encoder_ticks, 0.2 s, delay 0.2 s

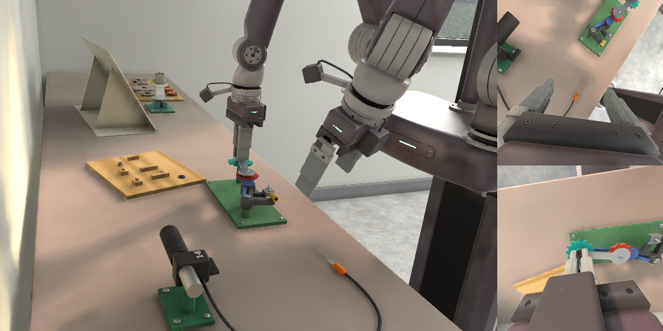R joints 7 14 38 112 1 15 168, 355 -225 81, 1 0 -100, -7 100 0, 9. L joints 8 -1 37 116 48 36 68, 350 132 171, 8 -42 -90, -90 -43 13, 94. Torso joints 750. Base. Camera 718 709 419, -36 -87 -34, -93 35 7
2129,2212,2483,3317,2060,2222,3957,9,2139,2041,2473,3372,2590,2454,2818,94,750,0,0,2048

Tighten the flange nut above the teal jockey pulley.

2129,2213,2482,3316,2059,2223,3958,24,2139,2042,2473,3371,2590,2454,2818,94,750,0,0,2048
